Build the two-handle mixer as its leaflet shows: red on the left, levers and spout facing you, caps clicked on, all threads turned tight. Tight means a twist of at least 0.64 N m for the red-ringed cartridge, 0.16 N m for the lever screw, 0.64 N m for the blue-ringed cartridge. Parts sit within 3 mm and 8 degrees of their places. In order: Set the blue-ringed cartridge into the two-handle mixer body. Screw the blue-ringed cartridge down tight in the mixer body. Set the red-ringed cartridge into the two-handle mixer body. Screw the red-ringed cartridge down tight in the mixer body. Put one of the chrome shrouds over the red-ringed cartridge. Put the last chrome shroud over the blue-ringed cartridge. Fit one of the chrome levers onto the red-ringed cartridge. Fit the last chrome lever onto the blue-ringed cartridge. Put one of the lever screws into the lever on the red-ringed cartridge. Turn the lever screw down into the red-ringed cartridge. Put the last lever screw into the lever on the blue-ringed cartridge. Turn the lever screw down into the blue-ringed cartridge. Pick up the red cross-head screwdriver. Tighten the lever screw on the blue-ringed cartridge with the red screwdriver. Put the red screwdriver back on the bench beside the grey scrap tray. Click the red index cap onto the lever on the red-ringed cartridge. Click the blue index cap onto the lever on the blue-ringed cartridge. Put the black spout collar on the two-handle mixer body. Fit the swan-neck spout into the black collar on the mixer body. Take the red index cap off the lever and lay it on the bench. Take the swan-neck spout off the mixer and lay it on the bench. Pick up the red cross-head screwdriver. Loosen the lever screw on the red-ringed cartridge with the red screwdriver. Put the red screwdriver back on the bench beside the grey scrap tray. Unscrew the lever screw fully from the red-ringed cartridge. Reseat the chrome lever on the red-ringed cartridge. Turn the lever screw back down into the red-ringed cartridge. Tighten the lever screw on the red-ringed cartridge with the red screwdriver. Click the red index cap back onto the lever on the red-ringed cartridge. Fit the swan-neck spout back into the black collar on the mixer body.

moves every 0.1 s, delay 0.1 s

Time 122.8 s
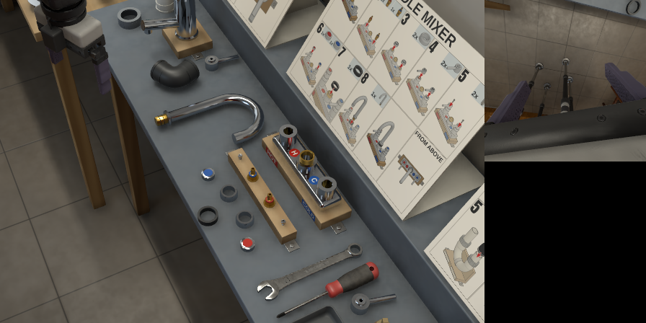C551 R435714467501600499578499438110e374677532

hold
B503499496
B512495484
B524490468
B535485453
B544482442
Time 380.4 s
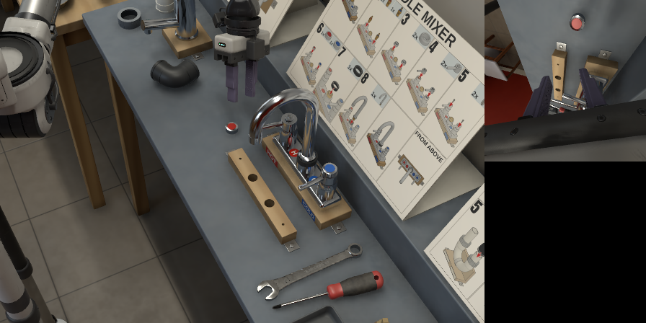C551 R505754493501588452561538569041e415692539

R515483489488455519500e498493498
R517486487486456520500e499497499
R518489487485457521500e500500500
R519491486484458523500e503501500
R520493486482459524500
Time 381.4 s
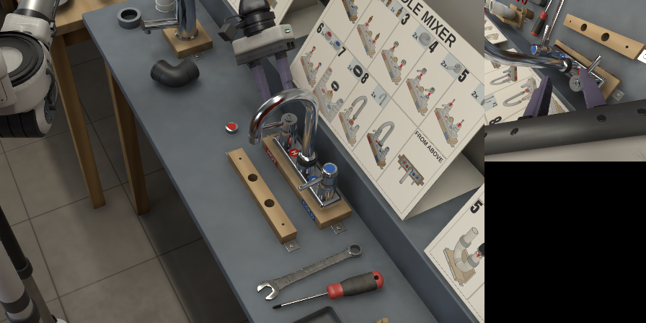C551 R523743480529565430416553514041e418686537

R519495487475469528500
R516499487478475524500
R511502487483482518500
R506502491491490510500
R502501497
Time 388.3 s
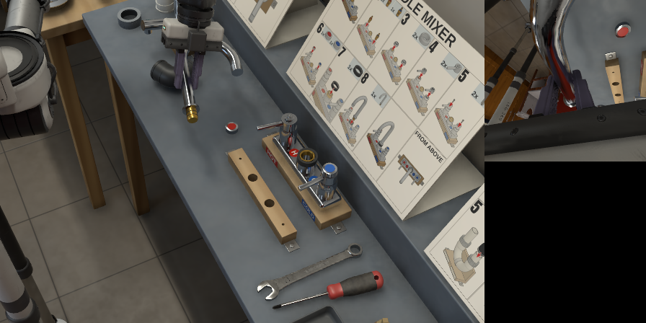C551 R475751498484589458596524515022e397713542

R494523516497538492500e504484500
R498525515496538493500e511493501
R502526513496537494500e516494501
R505526512495537495500e518499502
R508523511493537495500e522495501
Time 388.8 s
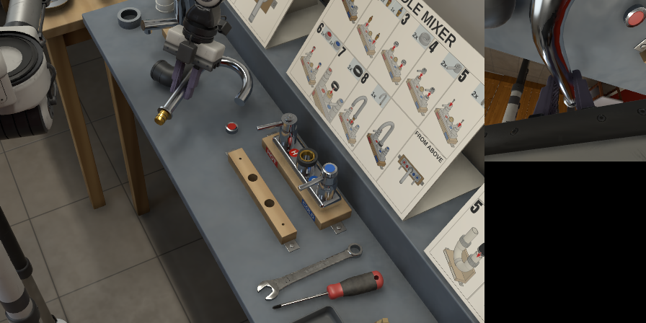C551 R473765505470590469585511449022e401708542

R510523510492536496500e524502501
R511521508494527497500
R509517506497516498500
R505514503
R502511501500502499500
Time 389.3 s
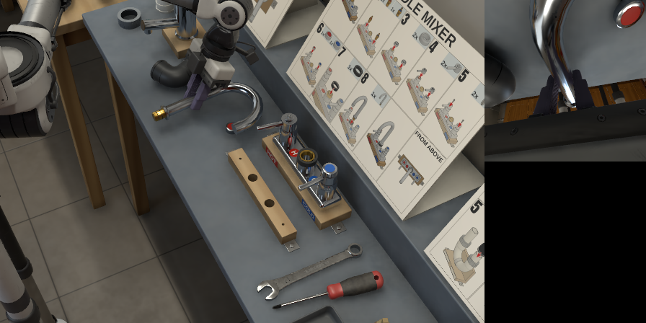C551 R477776510460589478548500412022e412710542

R501510500
R500509500
R500508500
R500506500
R500504500
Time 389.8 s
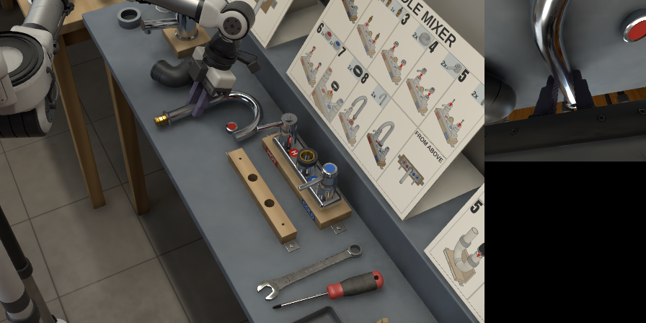C551 R478782510460589479547500411022e414713542

R500503500
R500502500501500499500
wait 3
R500501500500500500518
hold
hold
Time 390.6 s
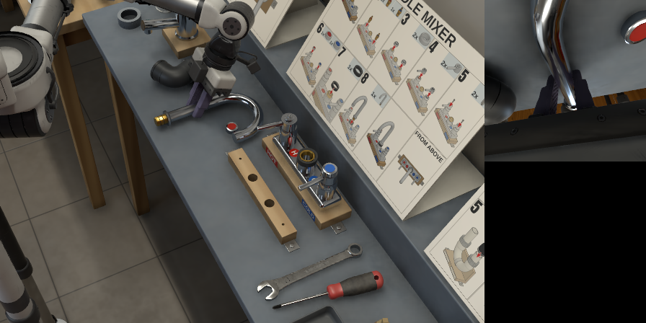C551 R478782510460589478547499412022e413714542

hold
hold
hold
R500497500
R500484500
R500468499501500499508e496475499
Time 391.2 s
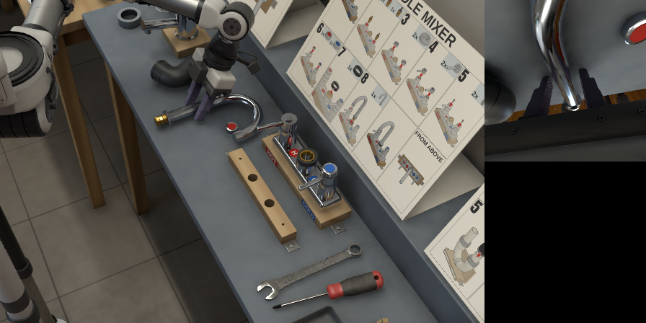C551 R478782510460589478547499412040e413714542

R504451495502501496500e496463497
R509442488502502493500e498463495
R518445475502503492500e509470494
R527455463502502492500e521476494
R534469452503502492500e537482492
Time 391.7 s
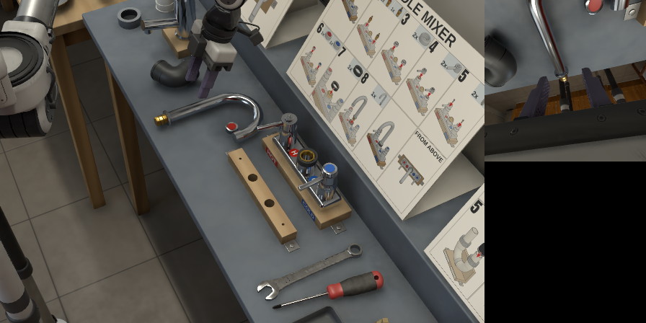C551 R481758505468593482545498411048e413698541

R538482447503502492500e545487490
R540492444503503492500e550490487
R541498443502503492500e552492484
R540501443502502492500
R540502444503502492500
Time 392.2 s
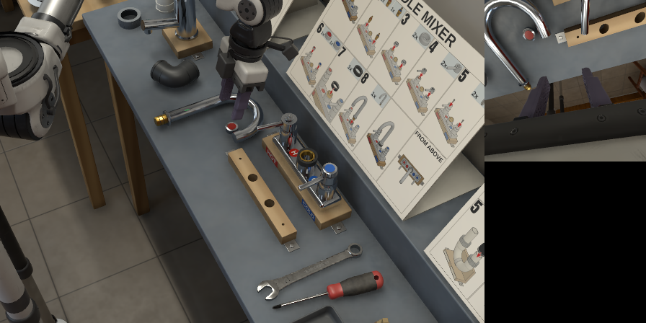C551 R501749478481597488540497408048e436691535

R541503444503502491500
R542503443503502491500
R541502443503502491500
R541502443503503491500
R541502444503503491500
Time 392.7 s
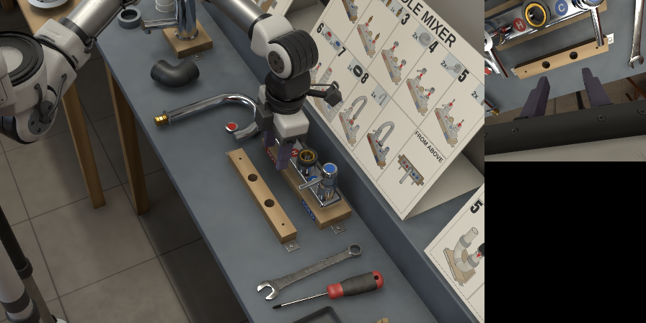C551 R521750448494600494536497407048e463688519

R542502444503503492500
R542504444504502492500
R542507445504502491500
R542514447504502491500
R541521452503502491500
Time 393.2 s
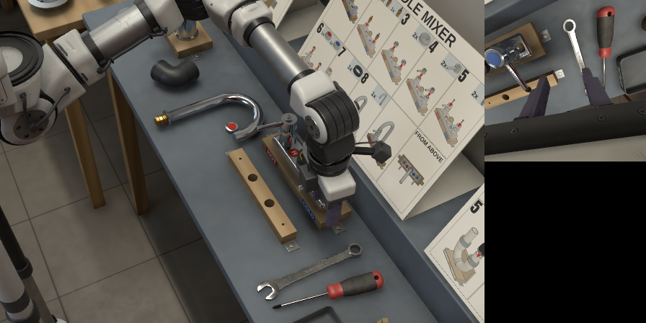C551 R542752419508600500531498405048e485688493

R535529465503502492500
R527534479503502494500
R517530491502501496500
R509522499501501497500
R504512502
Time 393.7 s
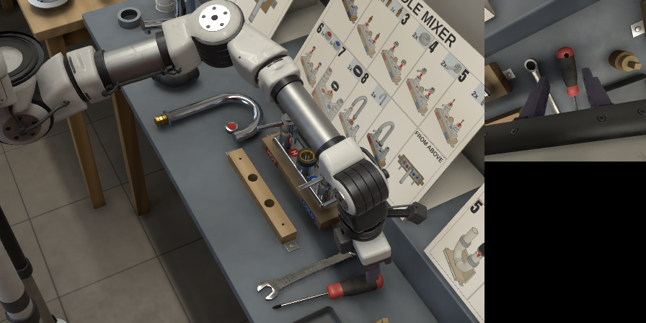C551 R557765402518598505528500404048e494696474

hold
hold
hold
R502512500500501500500
R505522500500502500500
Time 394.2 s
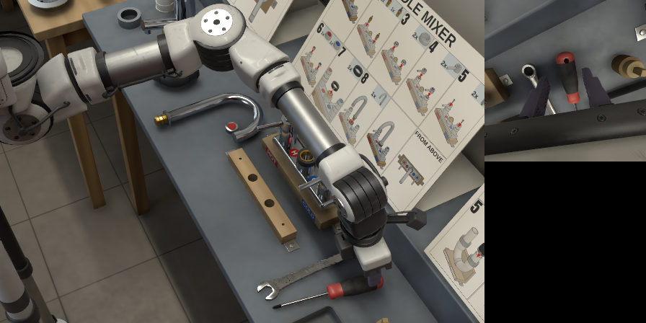C551 R558768403520598505527500404048e495697474

R505526500500502500500
R505522500
R504520501
R504518501
R503512501
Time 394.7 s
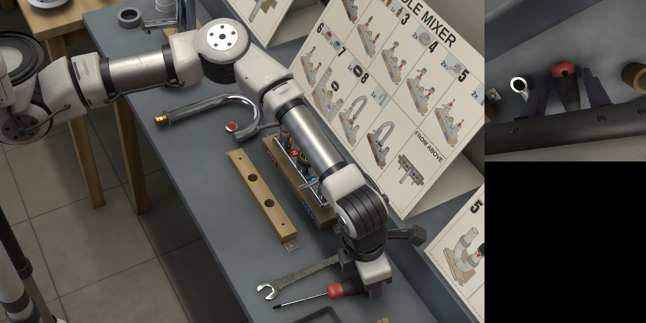C551 R561781403520598505525500403048e496705472

hold
hold
R500499500500500500460
R500500500500500500460
R500500500500500500460
hold
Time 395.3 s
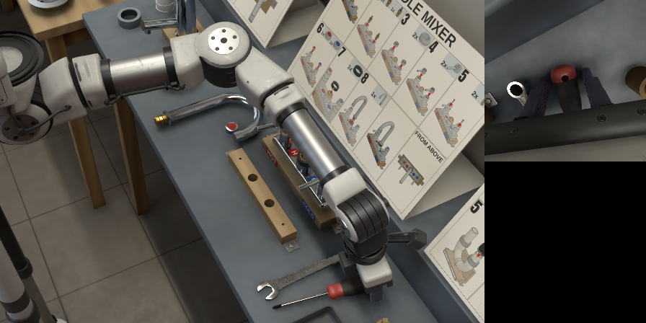C551 R561782403520598505525500403048e497705472

R500500500500500500460
R500500500500500500467
hold
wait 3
R510473503504500487500
R518447505507500474500
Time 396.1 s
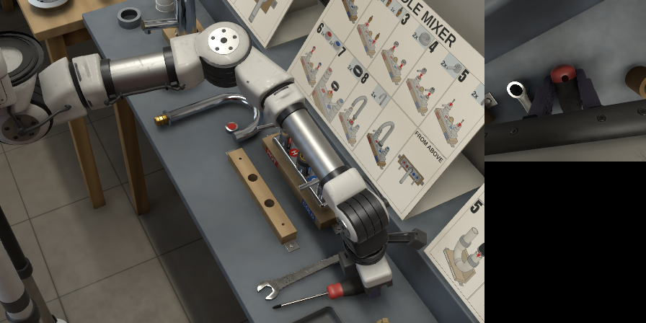C551 R561782403521598505525500403032e497705472

R518436505509500467500
R513445504509500467500e489464503
R509453503509500468500e494485505
R504457502509500468500e497496506
R498460500509499467500e499495498
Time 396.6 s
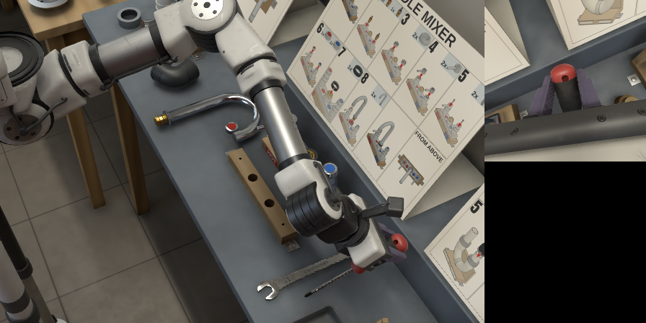C551 R569753405571568518524500403032e492688475

R494464498509499467500e499489489
R490470497509500467500
R487475497509500467500
R485481496509499467500
R484488495508499469500
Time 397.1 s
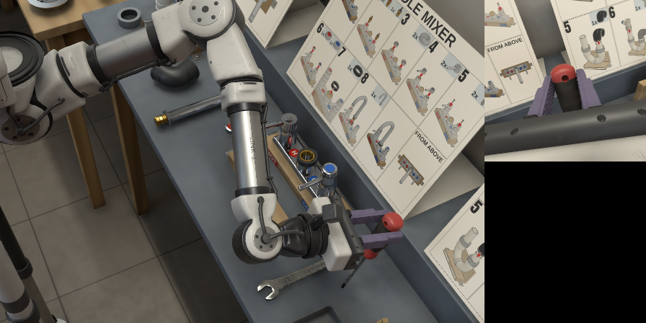C551 R564737404596514524524500403032e492684469

R489501496505500480500e506508476
R495510499502500492500e504506485
R500512501e503506491
R500512500e502504495
R500508500
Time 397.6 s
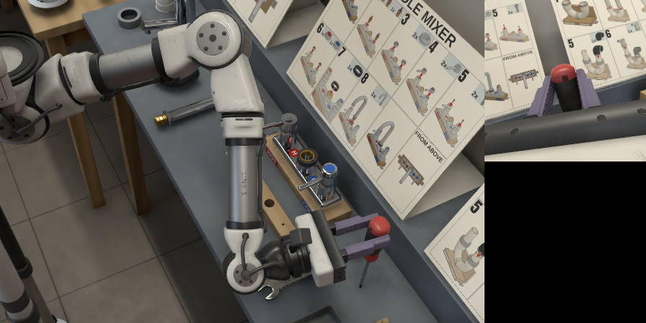C551 R560738403596489525525499403032e495687459

hold
hold
R500509500498500510500
R499511500496500518500
R498512499495500522500
